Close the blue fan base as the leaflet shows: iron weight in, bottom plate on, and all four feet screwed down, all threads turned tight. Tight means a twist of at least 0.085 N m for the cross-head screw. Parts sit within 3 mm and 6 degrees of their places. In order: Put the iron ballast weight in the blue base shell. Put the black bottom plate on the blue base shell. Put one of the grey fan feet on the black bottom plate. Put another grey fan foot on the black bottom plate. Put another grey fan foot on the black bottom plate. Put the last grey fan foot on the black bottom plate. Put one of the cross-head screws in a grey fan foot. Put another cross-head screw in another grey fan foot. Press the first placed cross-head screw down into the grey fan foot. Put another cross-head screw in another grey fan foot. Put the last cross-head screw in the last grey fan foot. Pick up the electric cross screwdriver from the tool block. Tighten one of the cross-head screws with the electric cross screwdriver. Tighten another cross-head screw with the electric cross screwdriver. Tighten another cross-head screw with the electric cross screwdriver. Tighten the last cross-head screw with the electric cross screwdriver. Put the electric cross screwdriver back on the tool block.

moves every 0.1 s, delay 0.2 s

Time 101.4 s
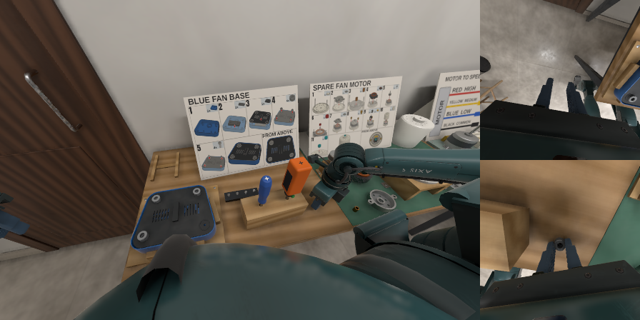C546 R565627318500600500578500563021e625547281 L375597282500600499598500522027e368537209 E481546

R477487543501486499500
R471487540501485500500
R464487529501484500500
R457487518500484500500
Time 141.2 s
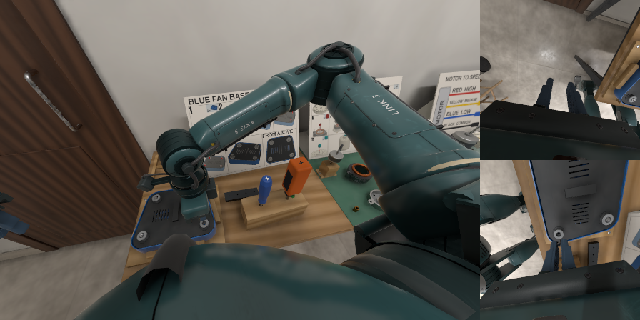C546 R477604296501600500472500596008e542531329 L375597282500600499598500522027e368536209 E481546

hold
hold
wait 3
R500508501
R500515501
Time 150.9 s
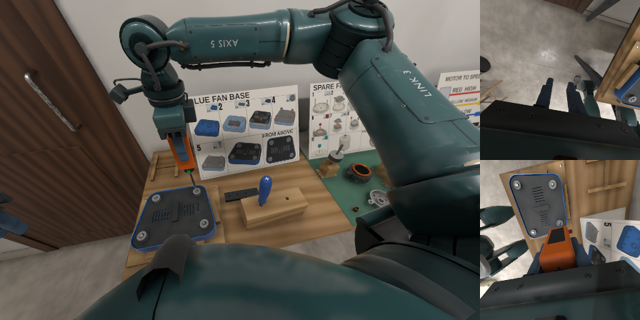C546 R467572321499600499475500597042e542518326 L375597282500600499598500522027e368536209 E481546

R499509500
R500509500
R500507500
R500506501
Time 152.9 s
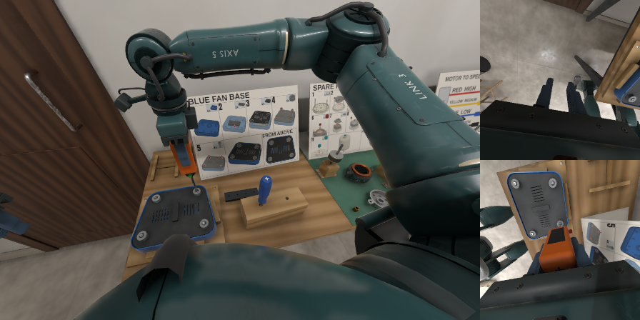C546 R467575321499600499475500597042e542520326 L375597282500600499598500522027e368536209 E481546

hold
hold
hold
hold
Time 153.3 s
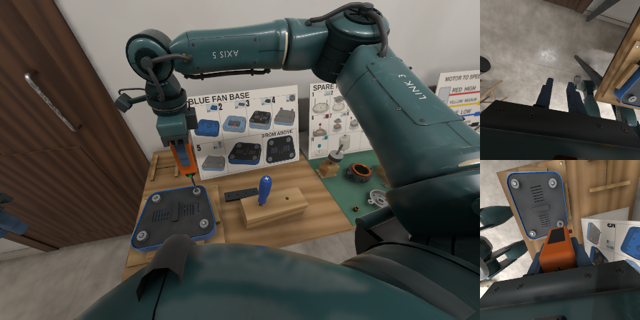C546 R467576321499600499475500597042e542520326 L375597282500600499598500522027e368536209 E481546

R500505500
hold
hold
hold
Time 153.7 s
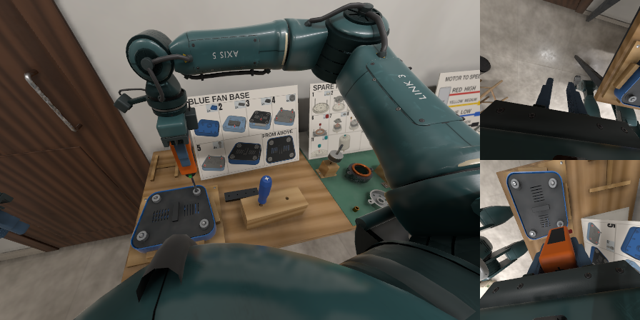C546 R467576321499600499475500597042e542520326 L375597282500600499598500522027e368536209 E481546

hold
R500505500
hold
hold
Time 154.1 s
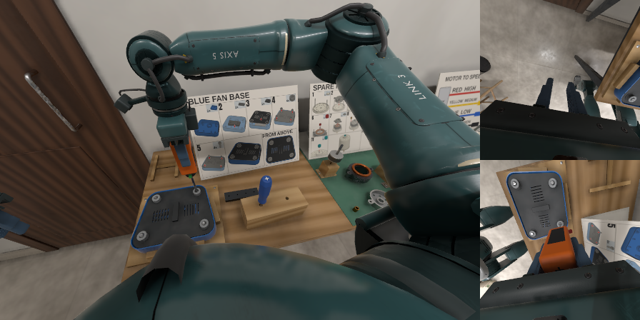C546 R467576321499600499475500597042e542520326 L375597282500600499598500522027e368536209 E481546

hold
hold
R500505500
hold
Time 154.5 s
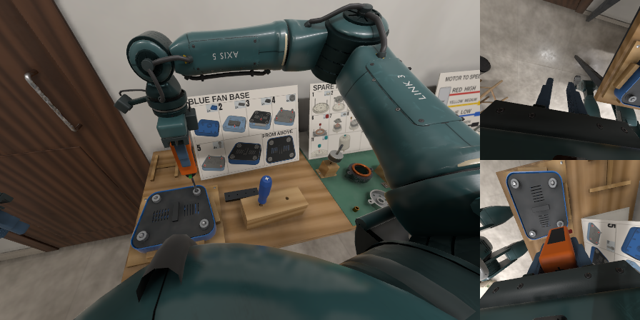C546 R467576321499600499475501597042e542520326 L375597282500600499598500522027e368536209 E481546

hold
R500505500500500500500
hold
hold
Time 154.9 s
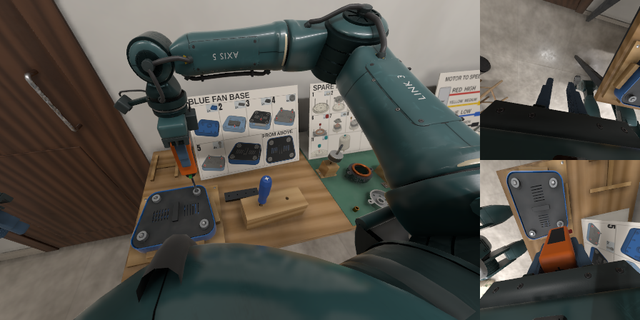C546 R467576321499600499474500596042e542520327 L375597282500600499598500522027e368536209 E481546

hold
hold
hold
hold
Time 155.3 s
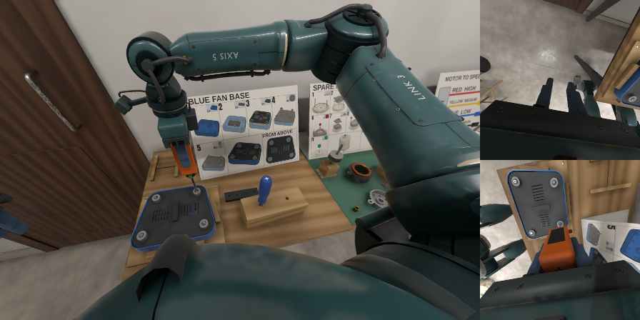C546 R467576321499600499473500596042e542520327 L375597282500600499598500522027e368536209 E481546

hold
R500502501
R500500501
R500500501500500500500
R500498500500497500500
R500490500
R497481500
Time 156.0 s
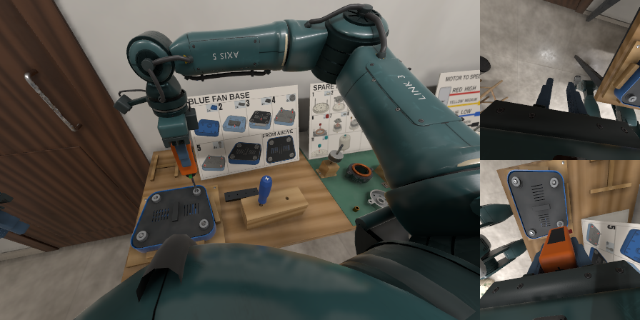C546 R467576321499600499472501596042e542520326 L375597282500600499598500522027e368536209 E481546

R484481497501500500500
R469488494501501500500
R460496492500502500500
R458501492500502500500
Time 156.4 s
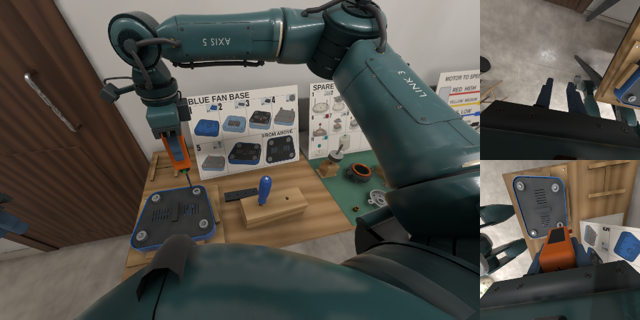C546 R462570320499600500471500596042e539518325 L375597282500600499598500522027e367536209 E481546

R458503492501502500500
R461503493
R468502494501501500500
R478501496
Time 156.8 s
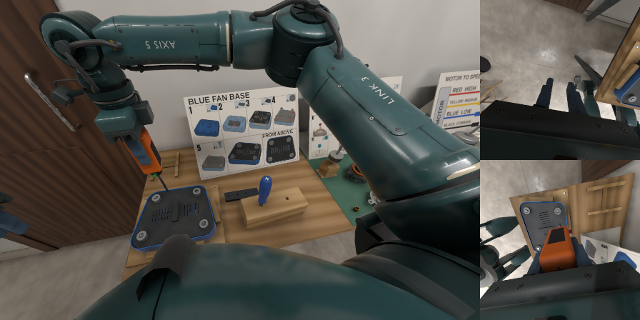C546 R444571317500600500474500596042e521519320 L375597282500600499598500522027e368536209 E481546

R489501498500501501500
hold
R500499501
hold
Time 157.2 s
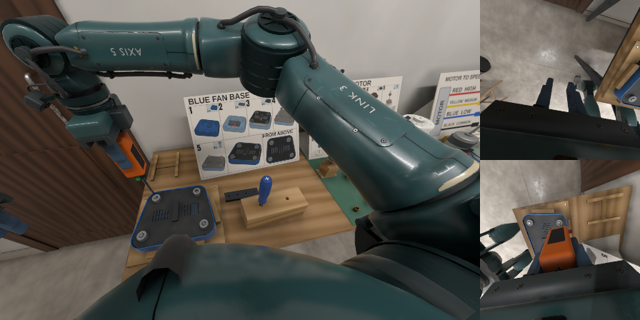C546 R436572315499600500475500597042e511521314 L375597282500600499598500522027e368536209 E481546

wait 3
R500500499
R500503497
R500507497
R501510498
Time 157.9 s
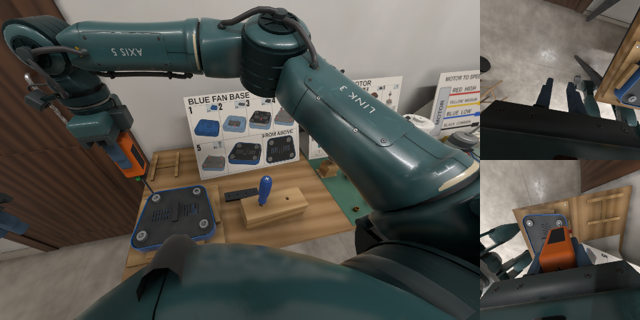C546 R436572315499600500475500597042e511521315 L375597282500600499598500522027e368536209 E481546

R501510499
R500507500
hold
hold
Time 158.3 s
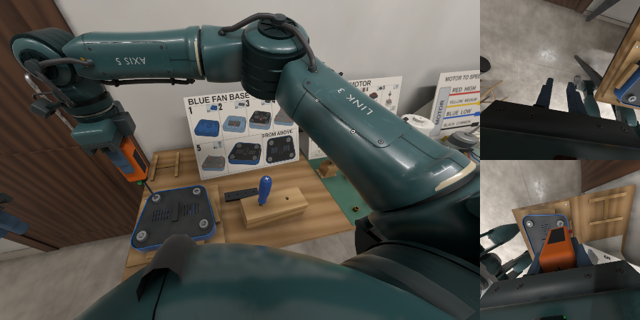C546 R436575315499600500475500597042e511522315 L375597283500600500598500522027e367536209 E481546

R499506500
R499505500
hold
hold
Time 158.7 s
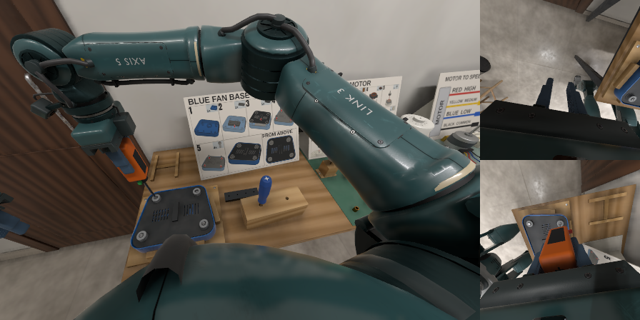C546 R436575315499600500475500597042e511522315 L375597282500600499598500522027e367536209 E481546

hold
hold
hold
hold
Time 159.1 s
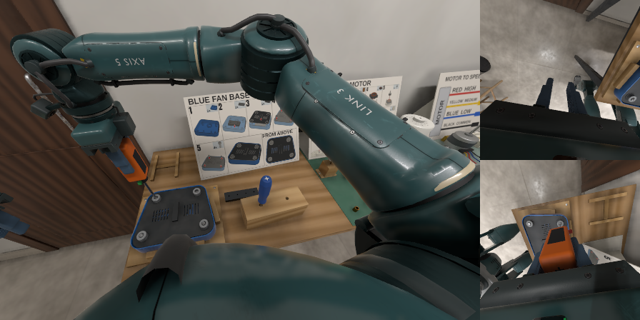C546 R436575315499600500475500597042e511522315 L375597282500600499598500522027e368536209 E481546

R500505500
hold
hold
hold
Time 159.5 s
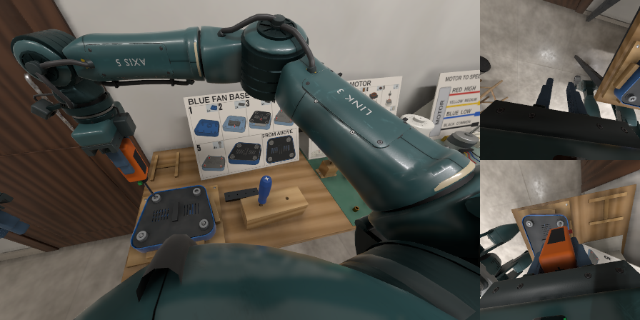C546 R436575315499600500475500597042e511522315 L375597282500600499598500522027e368536209 E481546

hold
hold
hold
R500505500
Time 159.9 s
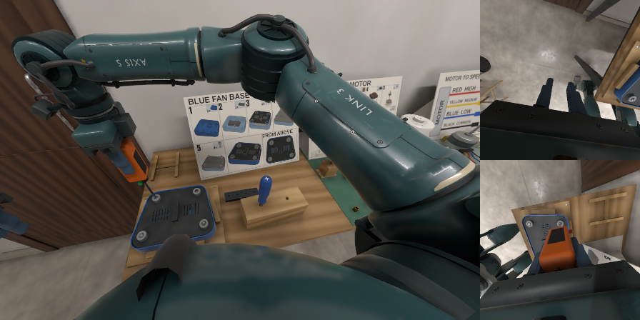C546 R436575315499600500475500597042e511522315 L375597282500600499598500522027e368536209 E481546

hold
hold
hold
hold
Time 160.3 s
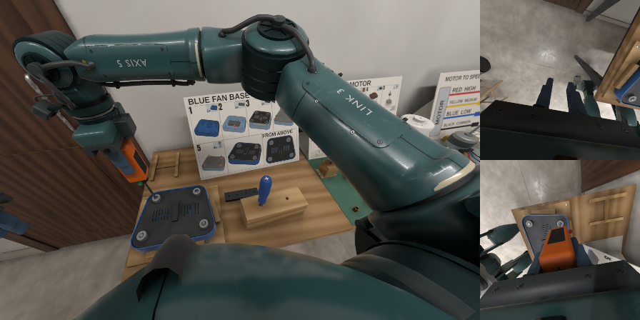C546 R436575315499600500475500597042e511522315 L375597282500600499598500522027e368536209 E481546

hold
R499505500
hold
hold
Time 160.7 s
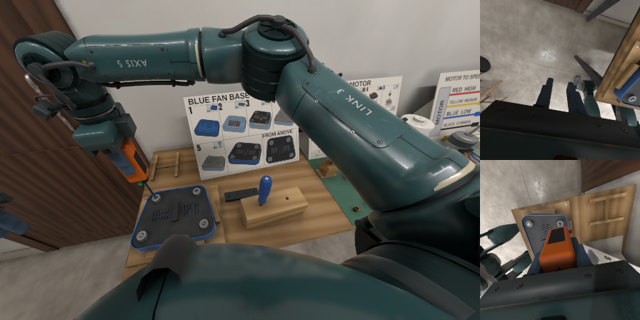C546 R436575315499600500475500597042e511522316 L375597282500600499598500522027e368536209 E481546

hold
R500505500
hold
hold
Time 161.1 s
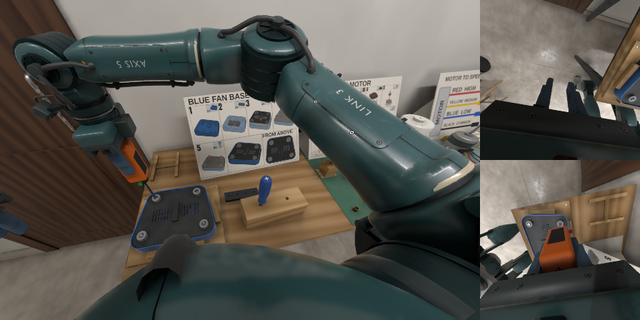C546 R436576315499600500475500597042e511522315 L375597282500600499598500522027e368536209 E481546

hold
hold
R500505500
hold
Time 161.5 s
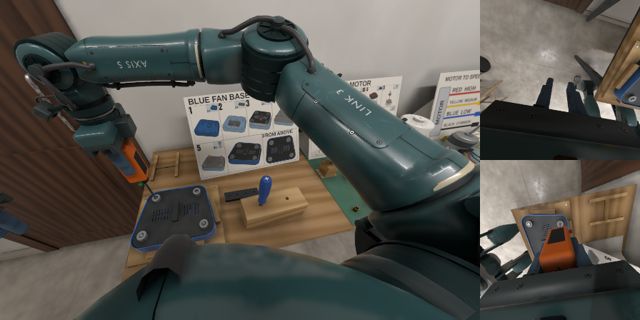C546 R436576315499600500475500597042e511522316 L375597282500600499598500522027e368536209 E481546

hold
R499505500
hold
R500505500
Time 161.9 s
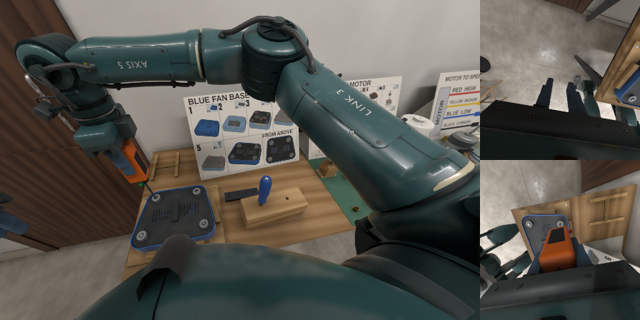C546 R436576315499600500475500597042e511522316 L375597282500600499598500522027e368536209 E481546

hold
hold
hold
R499505500
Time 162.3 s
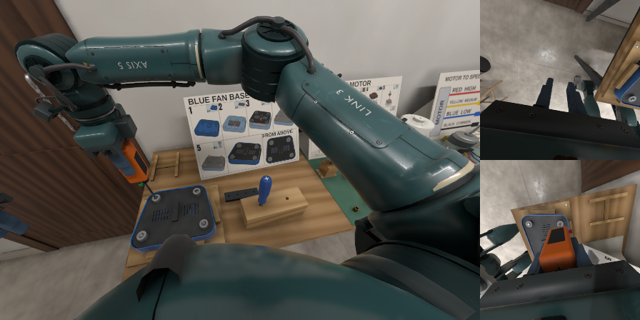C546 R436576315499600500475500597042e511523316 L375597282500600499598500522027e368536209 E481546

hold
hold
hold
hold
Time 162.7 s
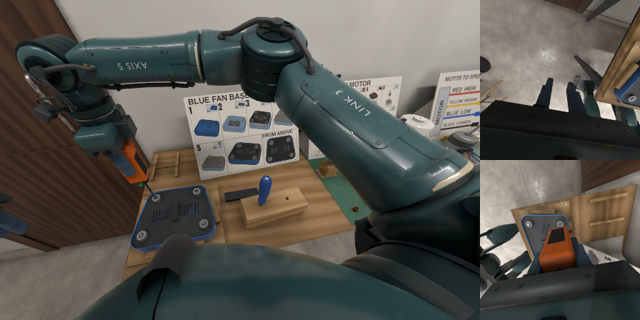C546 R436576315499600500475500597042e511523316 L375597282500600499598500522027e367536209 E481546

hold
hold
hold
hold
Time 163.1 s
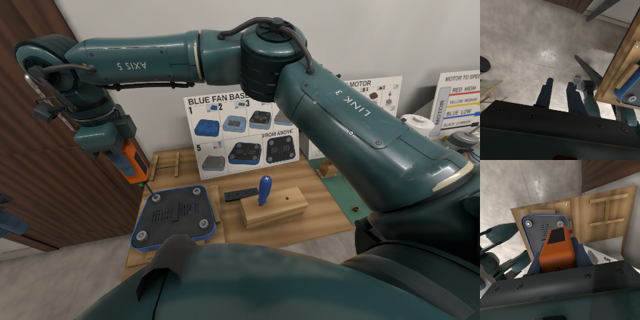C546 R436576315500600500473500596042e511523315 L375597282500600499598500522027e368536209 E481546

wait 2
R500503501
R500501501
R500501500500499500500
R500498500500497500500
R500488499
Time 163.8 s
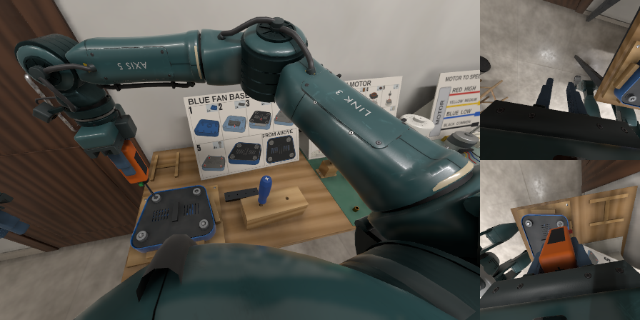C546 R436576315499600500473500596042e511523315 L375597282500600499598500522027e368536209 E481546

R500478495500499500500
R500481478500500500500
R500492459500502500500
R501499450500503501500
